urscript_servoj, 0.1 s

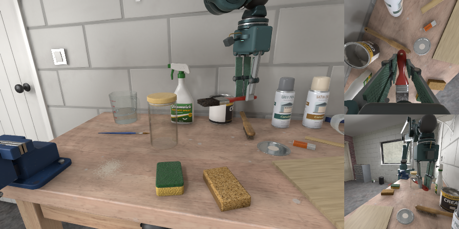R joints -17 55 104 0 90 -1, 1098 323 169, -1 -1 -100, 31 -95 0, 30. Torso joints 196. Camera 867 -335 316, -5 95 -32, 100 4 -4
servoj([-0.2945, 0.9639, 1.8113, -0.0042, 1.5791, -0.0251])
rq_move(209)
set_torso([0.196])

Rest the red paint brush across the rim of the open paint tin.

servoj([-0.3083, 0.9830, 1.7880, -0.0040, 1.5710, 0.1371])
rq_move(223)
